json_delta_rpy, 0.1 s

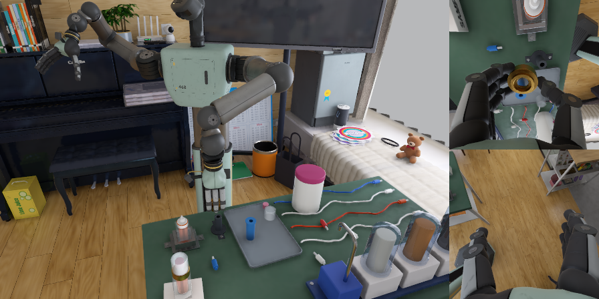R 360 -492 544, 68 -6 -73, 18 -95 24, 126, tips 0 -75 145, 23 74 147, 0 74 147, -23 74 147. L 594 213 186, -1 1 -100, -95 -33 1, 45, tips 0 30 144, 23 -24 146, 0 -33 147, -23 -23 146. Base. Camera 1361 438 838, -85 -21 -48, -23 97 -1

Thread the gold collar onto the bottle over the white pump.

{"left": {"position": {"x": 6.4, "y": -22.1, "z": -5.4}, "rotation": {"roll": 0.0, "pitch": -0.1, "yaw": -1.3}, "grip": 0.24}}
